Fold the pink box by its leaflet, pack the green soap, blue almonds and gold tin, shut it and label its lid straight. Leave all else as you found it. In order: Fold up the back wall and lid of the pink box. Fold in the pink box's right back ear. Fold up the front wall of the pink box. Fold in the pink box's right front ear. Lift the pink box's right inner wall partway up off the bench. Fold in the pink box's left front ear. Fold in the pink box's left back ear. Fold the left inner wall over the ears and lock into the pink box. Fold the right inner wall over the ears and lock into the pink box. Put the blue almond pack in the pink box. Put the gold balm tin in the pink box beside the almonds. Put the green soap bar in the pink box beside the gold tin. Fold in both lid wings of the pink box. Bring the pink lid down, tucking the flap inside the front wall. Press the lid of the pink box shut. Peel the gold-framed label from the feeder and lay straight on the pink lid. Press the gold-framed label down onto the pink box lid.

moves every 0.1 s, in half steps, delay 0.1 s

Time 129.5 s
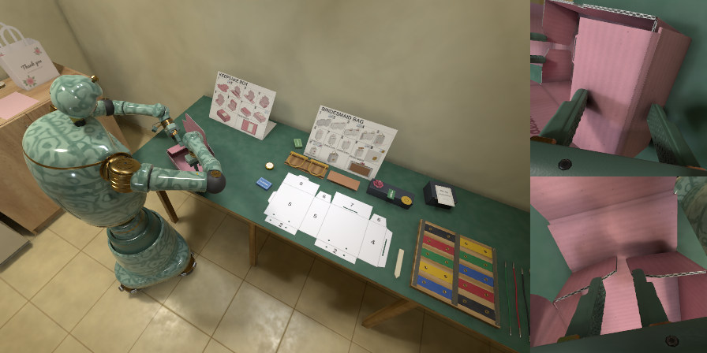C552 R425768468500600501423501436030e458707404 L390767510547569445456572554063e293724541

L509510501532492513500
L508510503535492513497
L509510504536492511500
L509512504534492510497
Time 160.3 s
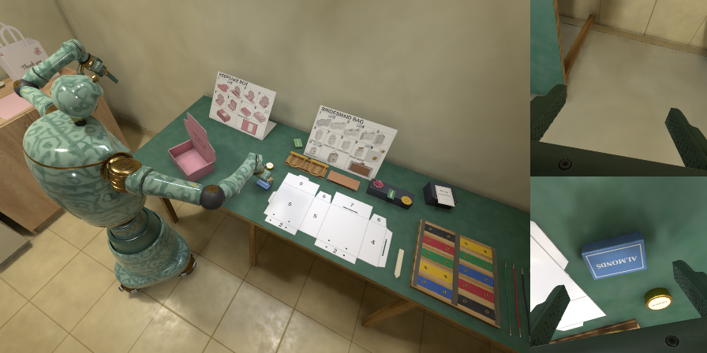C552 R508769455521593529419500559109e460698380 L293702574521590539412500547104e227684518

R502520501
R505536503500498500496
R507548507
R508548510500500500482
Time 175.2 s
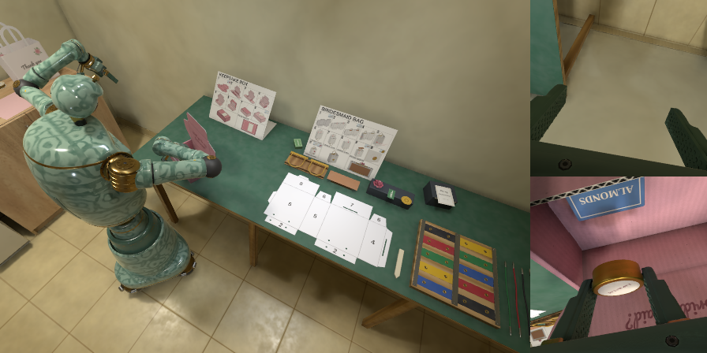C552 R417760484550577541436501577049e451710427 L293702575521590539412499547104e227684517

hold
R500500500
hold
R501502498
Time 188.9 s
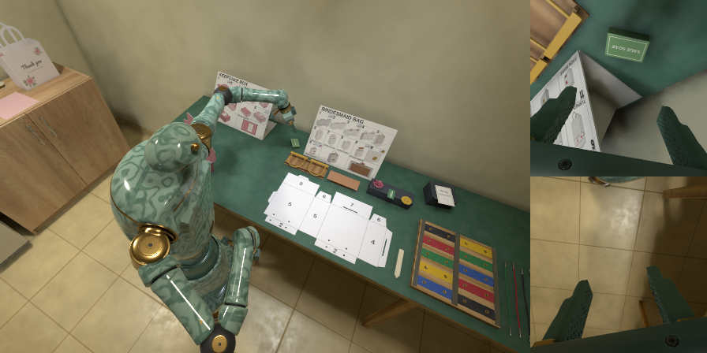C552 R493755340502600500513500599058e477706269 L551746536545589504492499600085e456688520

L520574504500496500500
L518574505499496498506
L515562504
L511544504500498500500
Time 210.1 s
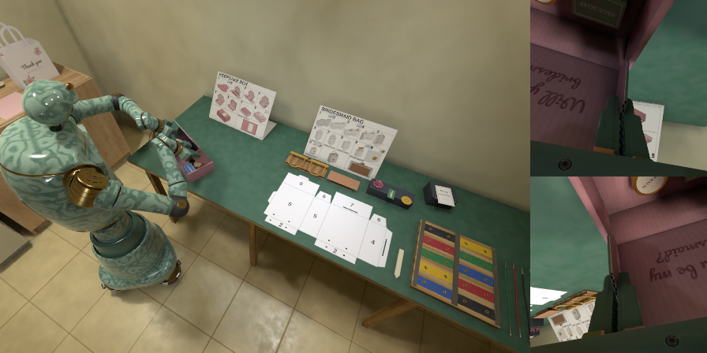C552 R425746474556572541443497582002e419734390 L393746515552572547430504571002e313713539

R480532486527500470500e488520448 L481530482524500471500
R483534484525500469500e492512450 L483532483525500469500
R484536485525500469500e488512459 L484534485525500469500
R487538489526500467500e487514467 L487534489527500470500
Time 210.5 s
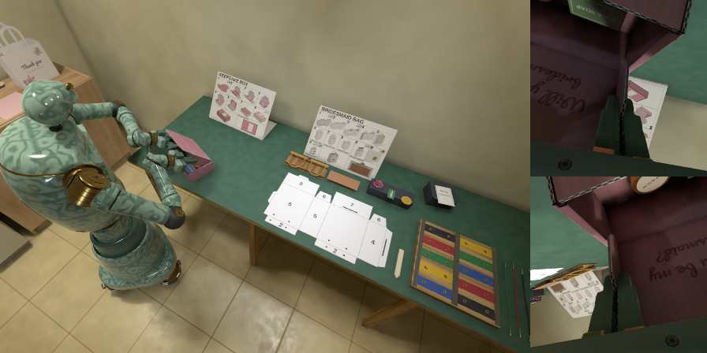C552 R421752471571546553443493582002e416739380 L389752511566546559430508571002e309724536

R488538491526500467500e485516477 L488536491527500470500
R490536492523500470500e484516487 L490534492524500471500
R491532494521500474522 L492530493520500476522
R491518494512500485500 L492516493512500485500
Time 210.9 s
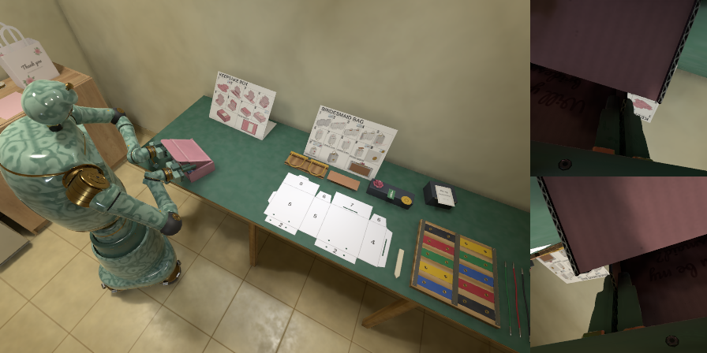C552 R419759469578520559441491580002e413742375 L387759510573520565432509573002e307732531

R487506490 L487502489
R467496474498500499500 L468496472e469532486
R448492458 L451492457e458544477
R449492460 L452490459e468536479
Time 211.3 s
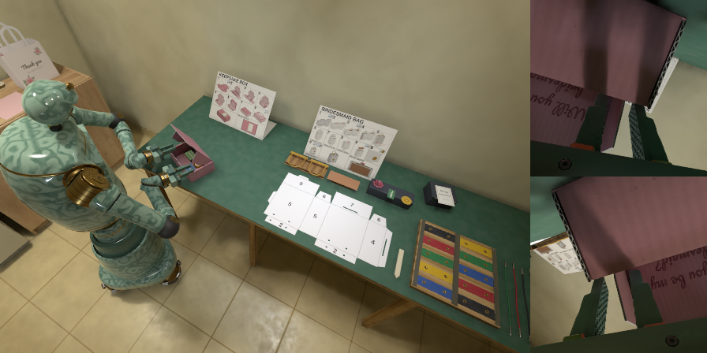C552 R413761465579511561440491580024e410745373 L381760505574512566433510574024e303737528

R465494473 L464492471e481522484
R484498487 L482498486
L495500496
hold
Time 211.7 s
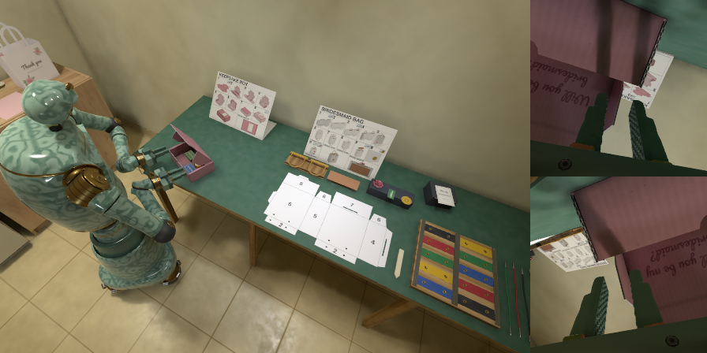C552 R406760460579511561440491580024e406747369 L375759499574512566433509574024e298743525

hold
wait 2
R499490513486492503504 L499494513501512507504
R500480526470482505509 L497490525502526516510
R502474533459478505500e542464523 L495486535504536523500
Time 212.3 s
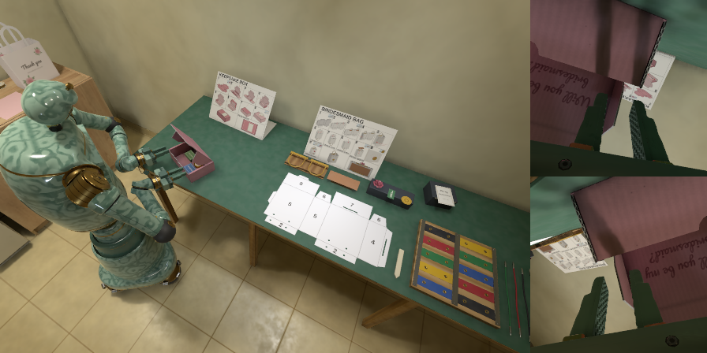C552 R406759461577515562439494579028e407746370 L375759500576513563436508576028e298740527

R503472536455476506506e543462532 L494484541505540526506
R501472535454476507500e537464536 L492484542506542528500
R497468533457474506507e532464543 L490484541504542527507
R490462530459472501500e530462544 L490486541504540527500e425384537
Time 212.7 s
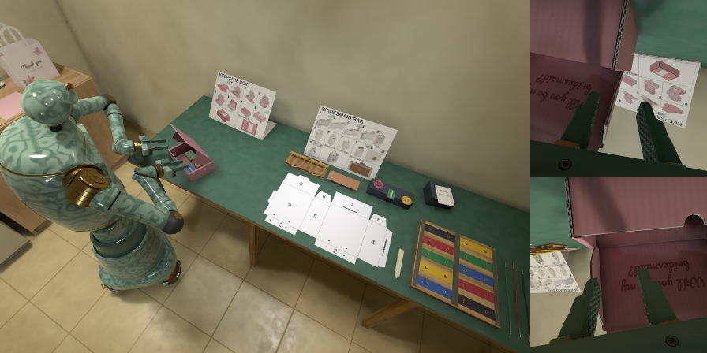C552 R407753469565539565425514565039e416739376 L374756509588527540460494592040e293714545

R483456528462470493509e526462547 L493488538504542527506e410410520
R476446523469466486500e525460546 L500490532504544527500e424428508
R470438520473462481509e525456546 L508496529504544527506e452440502
R468436520475462477500e522450548 L520502521504542527500e491444501
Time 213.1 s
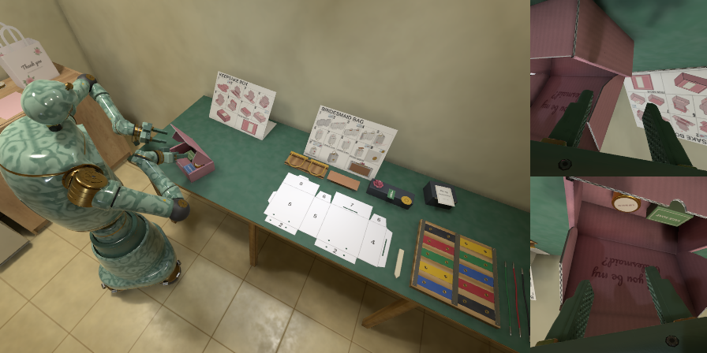C552 R404743475552555566414534539055e422730386 L373753517589544513493486599053e276693550

R466436521475460475509e519444549 L530506516504542527506e532436502
R466438521477460478500e518440548 L534510511502542527500
R468444520478464480500 L534512511502540527500
R482464512486478486500 L522506509502524516500
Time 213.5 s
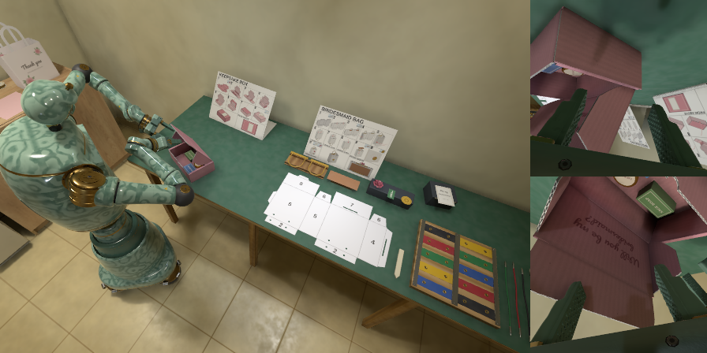C552 R396729480541559569416554505073e426718397 L378755521578562487527485595065e282679550

L507498503502508505500e519488495
Le497508501
Le488512504
R500500500
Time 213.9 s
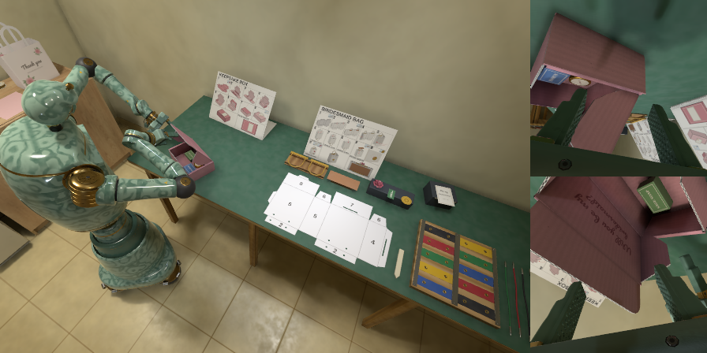C552 R394725481538561569419559493073e427713401 L382755523571567480539486591065e289672549

Le488516504
Le488524504
Le483524504
Le479528504
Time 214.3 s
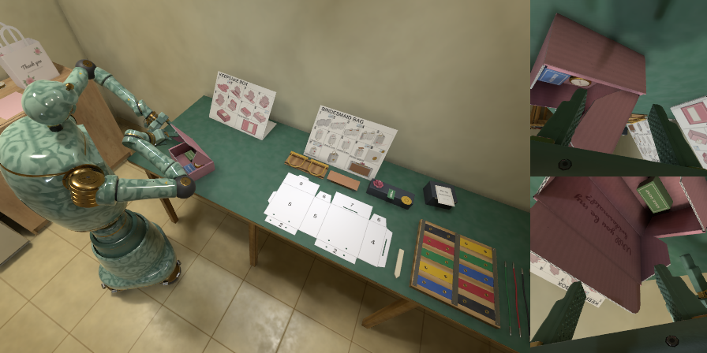C552 R394725481538561569419559493073e427713401 L381756523571568480539486591065e287676550

Le479532504
Le477536504
Le478542502
L501498498e476546501
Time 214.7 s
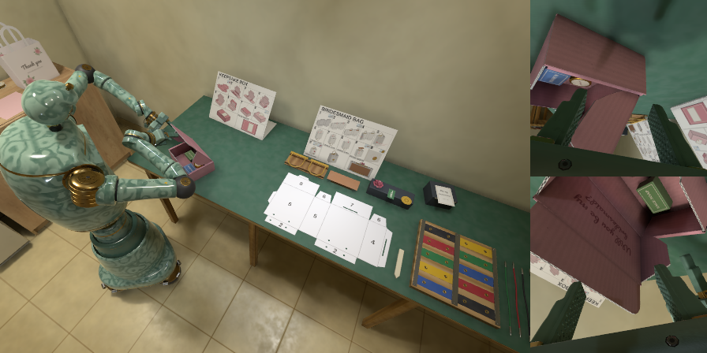C552 R394725481538561569419558493073e427713401 L381756523571568480539486591065e282683551

Le477550499
Le480548496
Le481548494
Le481548493
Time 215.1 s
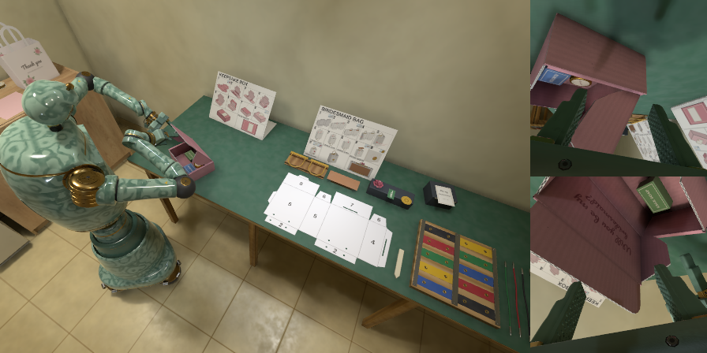C552 R394725481538561570419558493073e427713401 L381756523571568480539486591065e277693550

R495496507497494497503 L504502500499504502505e496538494
R488486530487480489500 L518508503501520513500e532512500
R481480553480466481500 L528516500504534523500
R480486567477460478500 L531518493505542526500
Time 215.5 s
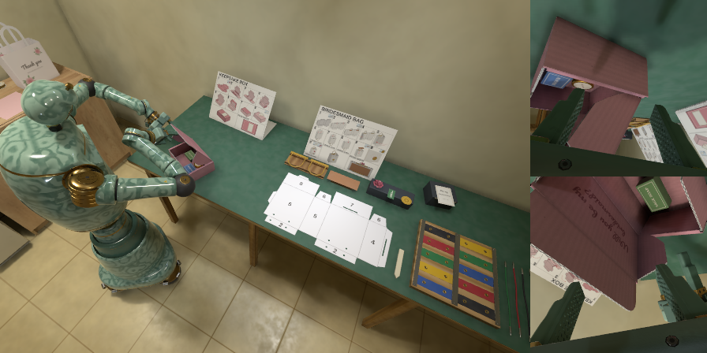C552 R393723484536562569422561485076e427711403 L383757523566571476546488588070e278700550

R482494568478464478500 L528518483505542526500
R487496553485472483500 L523516479504538523500
R490496535489482489500 L518512481503532520500
R496498516496492494500 L508506490502518512500
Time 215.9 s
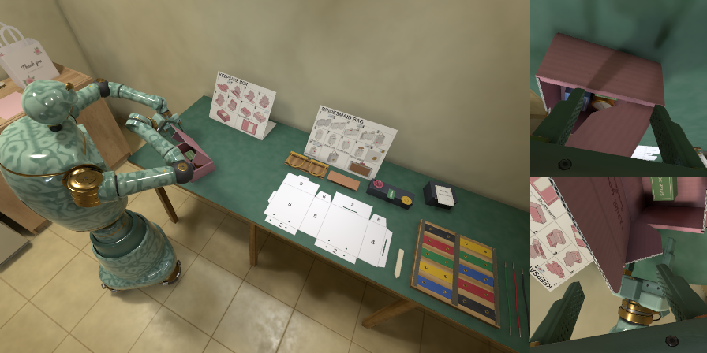C552 R389722498528569567440567457076e424705414 L389761520541583461572497569070e297700548

hold
L498500499
hold
hold
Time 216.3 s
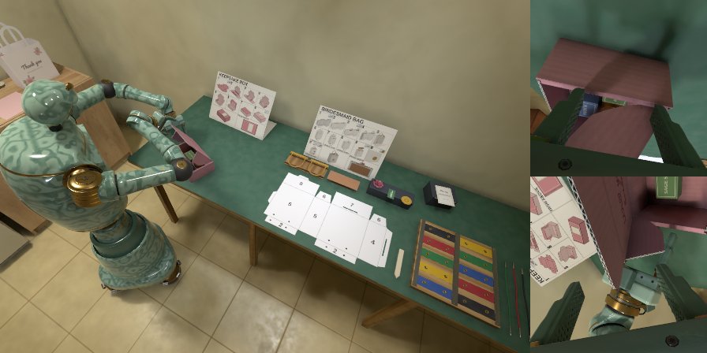C552 R389722500527569567443568453076e424704416 L390762519533585459577500563070e302700547

R499508502500500500490 L498506499
R499516508501500498467 L498512499
R497524512504500495500 L500518500
R497530512507500494472 L500520500
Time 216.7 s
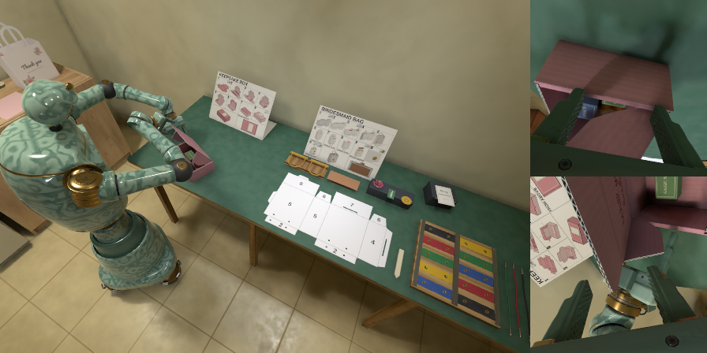C552 R389723501528569567443568453058e423706416 L390763519534585459577500563070e302701547

R497522503507500494500 L500518500
R495514496506500491484 L499516497
R497506497
R500502500503500497500 L498516499
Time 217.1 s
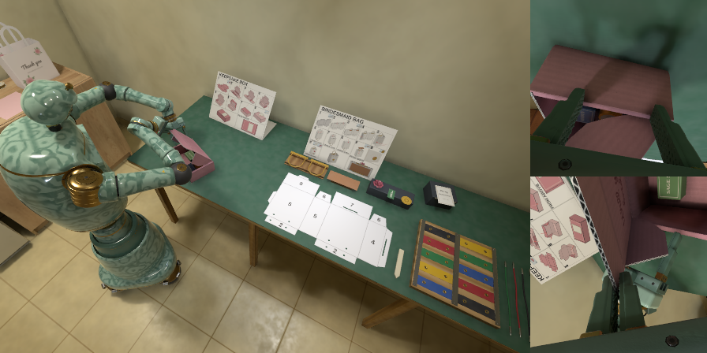C552 R388728502531564570448573456002e422710415 L390766519534584459577500564070e302703546

R498504499511500489500
R497508497520500478500
R497510497522500472500 L498516499503500503500
R499512497524500473500
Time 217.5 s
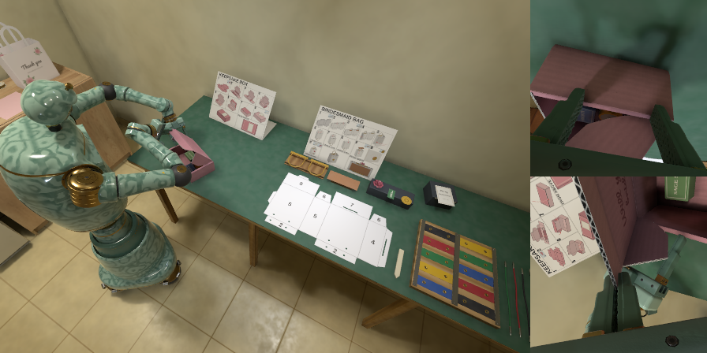C552 R387729502535558573452578460002e421714415 L390766519535584458577500564070e302703546

R499512497524500473500
R499512497521500474500
R501514498521500474500
R500514500521500474500
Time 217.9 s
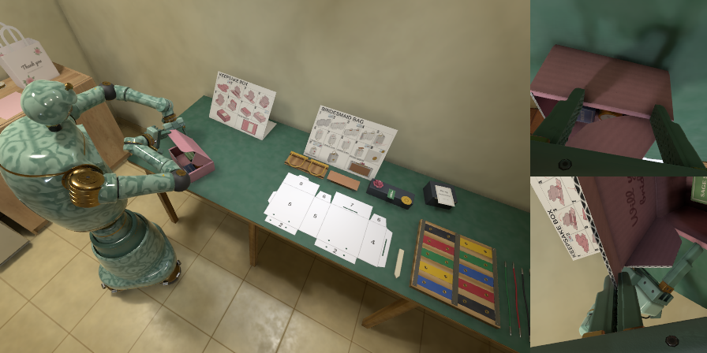C552 R386732500546534582472593477002e419720413 L390766519535584458577500564070e302703546

R500514500521500474500
R500514500521500474500e495508502
R502516501522500472500e494506504
R502516501521500474500e491510505
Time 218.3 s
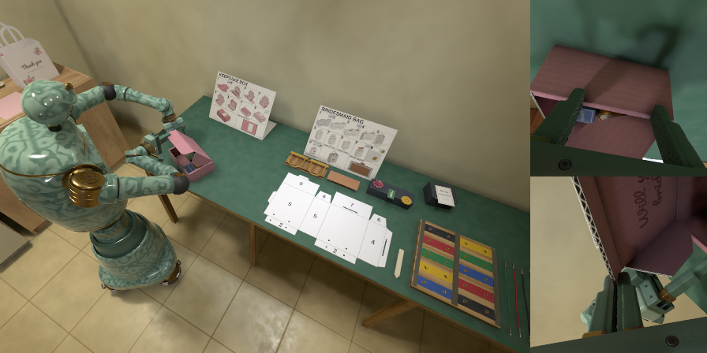C552 R385735500550509586493600494002e417723413 L390766519534584458577500564070e302703546

R502516501521500474500e490512504
R502516501521500474500e487514506
R504514501520500476500e486514507
R504516501517500479515e487514506
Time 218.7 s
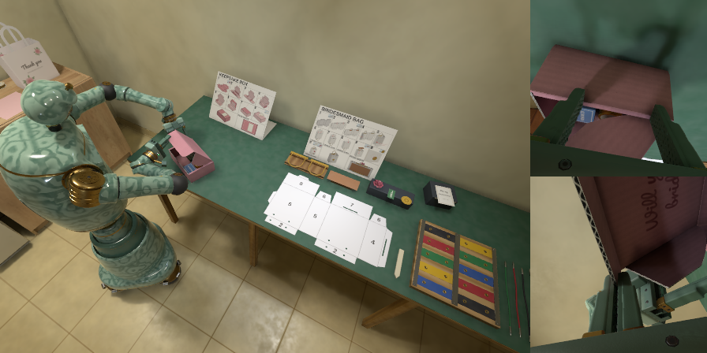C552 R385738500549484585514598511002e415726414 L390766519534584458577500564070e302703546

R502520501500500500500e494508500
R502526501482500523531e503502493
R504534501471500534500e507500488
R506538502470500538540e509500488
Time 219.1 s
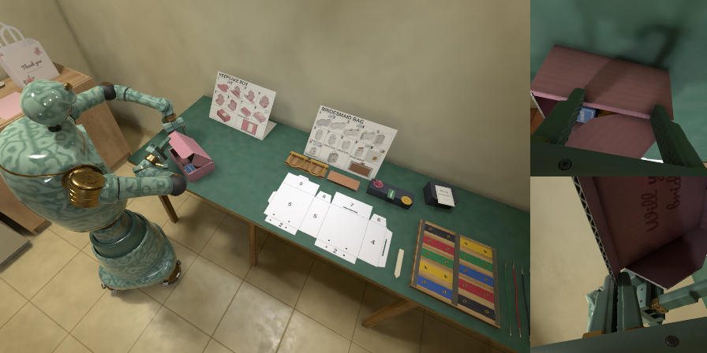C552 R384740499548477585519597516002e414727414 L390766519535584459577500564070e302703546

R498528499471500536511e508498490
R497526497471500536511e508498490
R495526496471500536500e507498492
R493526495471500534509e505498493
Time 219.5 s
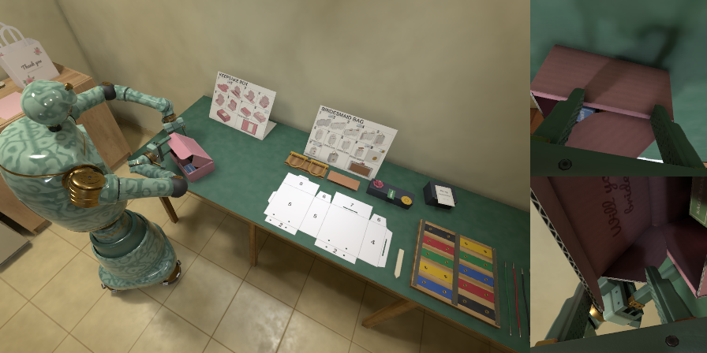C552 R384747499550511586490599492056e415727412 L390766519535584459577500564070e302703546

R493528495471500534500e505496493
R492534493471500536505e505496493
R490548492471500534500
R487558490472500532500
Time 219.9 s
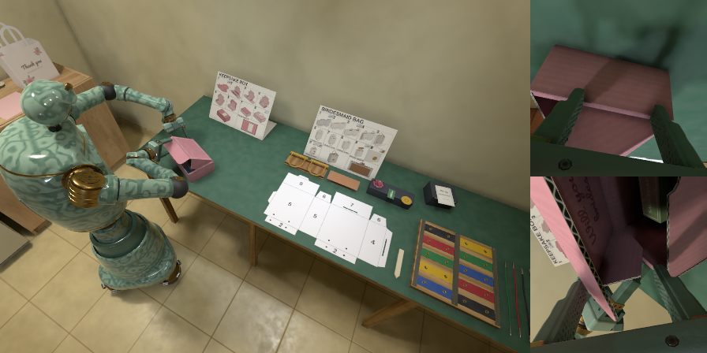C552 R381753497543540581466590473071e416727410 L390766519535584459577500564070e302703546

R490562492476500527500
R495562496481500520500
R497554497485500516500e501502498
R497542497489500511500e501500498
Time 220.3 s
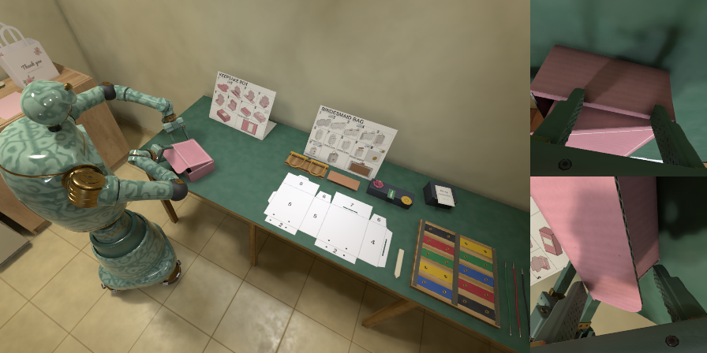C552 R378763494535558573452578460070e415729408 L390766519534584459577500564070e302703546

R500526500495500507500
hold
hold
R503504503497500501500
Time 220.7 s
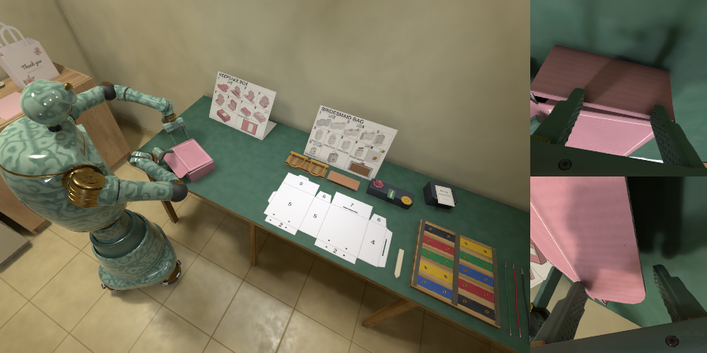C552 R377770493531564570447573457070e415730408 L390766519535584459577500564070e302703546

hold
hold
R500488500505500493504
R497468497512500485506
R500446500516500481500
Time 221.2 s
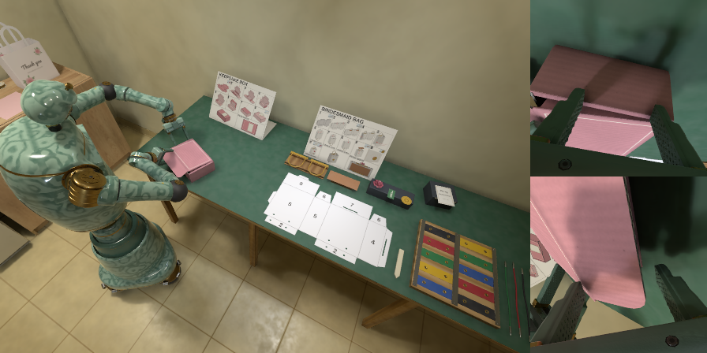C552 R377768493533561572450576459076e415730408 L390766519535584459577500564070e302703546

R505430504518500477500e501492509
R512424509518500477500e506484513
R516422513517500479500e508482512
R518420514516500481500e511480511
